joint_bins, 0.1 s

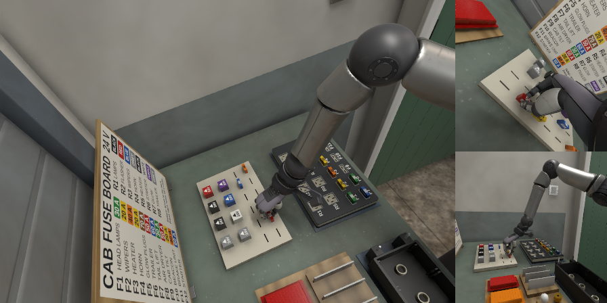R joints 126 36 -16 102 -54 21 16, 469 -360 40, 0 0 -100, 100 2 0, 0, tips 13 31 104, 14 48 105, 6 37 56, -8 34 50. Torso joints 826. Base. Camera 563 -60 737, -7 -64 -77, -93 33 -19

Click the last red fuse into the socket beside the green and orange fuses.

131 128 127 129 127 127 129 0 128 128 128 128 128 128 128 128 128 128 128 128 128 128 128 128
